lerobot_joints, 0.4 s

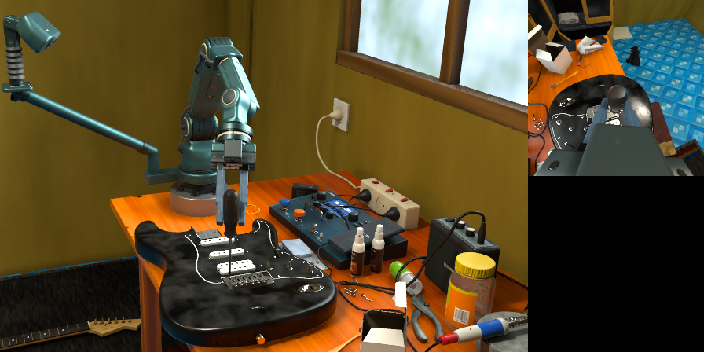R joints 0 26 96 -41 23 56, 454 -93 885, 62 -26 -74, -39 -92 0, 26. Camera 1474 -485 1359, -86 38 -34, 40 92 3
{"j1.pos": 0.3, "j2.pos": 26.1, "j3.pos": 96.3, "j4.pos": -41.4, "j5.pos": 23.1, "j6.pos": 56.1, "grip.pos": 33}

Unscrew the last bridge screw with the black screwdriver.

{"j1.pos": -9.7, "j2.pos": 40.2, "j3.pos": 73.2, "j4.pos": -47.9, "j5.pos": 55.0, "j6.pos": 87.4, "grip.pos": 0}
